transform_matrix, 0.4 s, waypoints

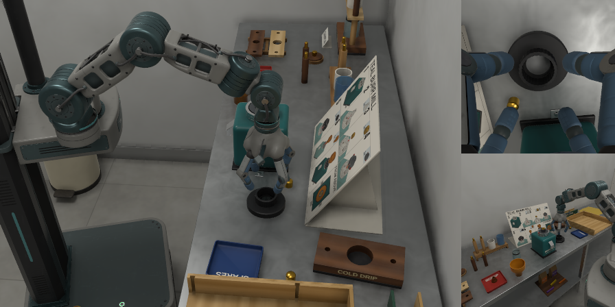R 532 -322 100, 0 0 -100, -38 92 0, 76, tips 0 -48 157, 48 0 157, 0 48 157, -47 0 158. Base. Camera 288 -1358 1057, 11 76 -64, 98 -18 -3
matrix: -0.925 -0.380 0.000 0.532 -0.380 0.925 0.003 -0.322 -0.001 0.002 -1.000 0.100; gripper: 0.076; thumb: 0.000 -0.048 0.157; index: 0.048 0.000 0.157; middle: 0.000 0.048 0.157; ring: -0.047 0.000 0.158
base: 0.000 0.000 0.000

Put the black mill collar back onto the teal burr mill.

matrix: -0.925 -0.380 0.002 0.532 -0.380 0.925 0.001 -0.322 -0.003 0.000 -1.000 0.040; gripper: 0.077; index: 0.049 0.000 0.157; ring: -0.048 0.000 0.158
